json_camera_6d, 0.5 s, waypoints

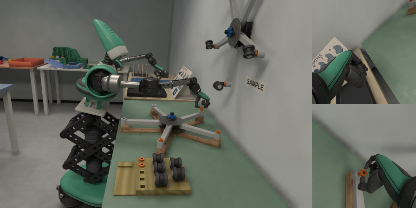R 324 33 1524, -6 96 29, 98 0 18, 17, tips 17 25 106, 18 68 108, 6 45 63, -10 42 56, -22 42 50. L 31 -222 1920, -6 95 31, -100 -6 0, 0, tips 21 -44 80, 18 -48 125, 6 -44 74, -10 -40 66, -22 -39 60. Base. Camera 590, 6 -95 -31
{"right": {"position": [0.324, 0.033, 1.524], "rotation": [-0.167, -0.295, 0.941, 0.984, 0.004, 0.176], "gripper": 0.017, "thumb": [0.017, 0.025, 0.106], "index": [0.018, 0.068, 0.108], "middle": [0.006, 0.045, 0.063], "ring": [-0.010, 0.042, 0.056], "little": [-0.022, 0.042, 0.050]}, "left": {"position": [0.031, -0.222, 1.920], "rotation": [-0.020, 0.305, -0.952, -0.998, -0.063, 0.001], "gripper": 0.000, "thumb": [0.021, -0.044, 0.080], "index": [0.018, -0.048, 0.125], "middle": [0.006, -0.044, 0.074], "ring": [-0.010, -0.040, 0.066], "little": [-0.022, -0.039, 0.060]}, "base": [0.000, 0.000, 0.000]}

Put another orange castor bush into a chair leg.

{"right": {"position": [0.324, 0.028, 1.523], "rotation": [-0.166, -0.310, 0.936, 0.984, 0.007, 0.177], "gripper": 0.017, "thumb": [0.017, 0.024, 0.106], "index": [0.017, 0.069, 0.108], "middle": [0.006, 0.044, 0.073], "ring": [-0.010, 0.041, 0.064], "little": [-0.021, 0.040, 0.056]}, "left": {"position": [0.031, -0.222, 1.920], "rotation": [-0.020, 0.305, -0.952, -0.998, -0.063, 0.001], "gripper": 0.000, "thumb": [0.021, -0.045, 0.080], "index": [0.018, -0.048, 0.125], "middle": [0.007, -0.044, 0.074], "ring": [-0.010, -0.040, 0.067], "little": [-0.022, -0.038, 0.060]}, "base": [0.000, 0.000, 0.000]}
